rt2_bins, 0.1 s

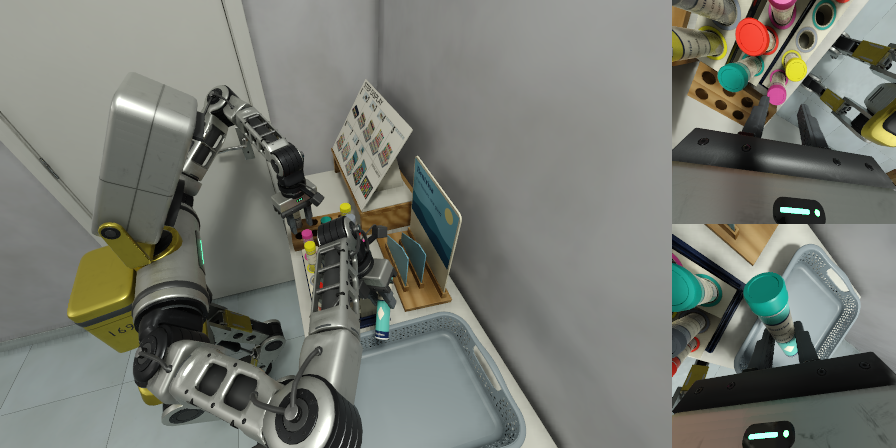R 443 -228 212, 34 -25 -91, 57 -71 41, 28. L 355 81 207, 0 -2 -100, -97 -25 0, 40. Base. Camera 257 -520 791, 23 67 -70, 92 -39 -8

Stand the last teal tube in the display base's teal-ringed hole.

0 114 144 137 140 112 113 255 131 151 128 128 127 117 161 128 128 128
